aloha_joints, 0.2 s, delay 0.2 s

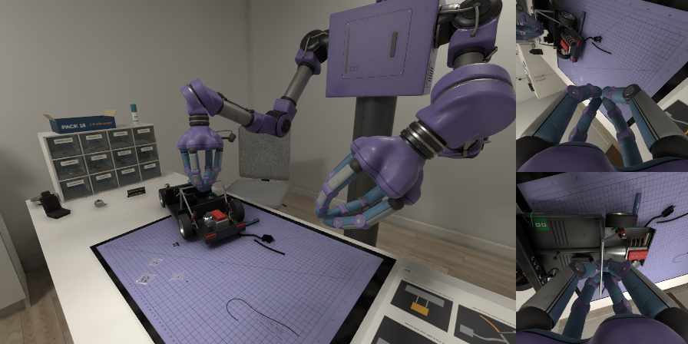R joints 29 9 83 65 -132 19, 665 -292 129, 13 14 -98, 85 49 19, 0, tips 0 -8 179, 6 -2 179, -3 8 179, -9 1 179. L joints 27 4 83 82 -115 20, 680 119 171, 21 -64 -74, -83 28 -47, 8, tips 0 14 179, 13 0 179, 0 -14 178, -13 0 179. Camera 1080 288 390, -72 -62 -31, -65 76 -3
[0.479, 0.069, 1.447, 1.428, -2.013, 0.340, 0.04, 0.000, 0.014, 0.179, 0.013, 0.000, 0.179, 0.000, -0.014, 0.178, -0.013, 0.000, 0.179, 0.511, 0.157, 1.444, 1.136, -2.297, 0.340, 0.00, 0.000, -0.008, 0.179, 0.006, -0.002, 0.179, -0.003, 0.008, 0.179, -0.009, 0.001, 0.179]

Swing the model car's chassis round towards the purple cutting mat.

[0.479, 0.069, 1.447, 1.428, -2.013, 0.341, 0.04, 0.000, 0.014, 0.179, 0.013, 0.000, 0.179, 0.000, -0.014, 0.179, -0.013, 0.000, 0.179, 0.511, 0.156, 1.443, 1.135, -2.297, 0.341, 0.00, 0.000, 0.016, 0.163, -0.027, 0.000, 0.153, 0.000, -0.026, 0.154, 0.025, 0.000, 0.154]
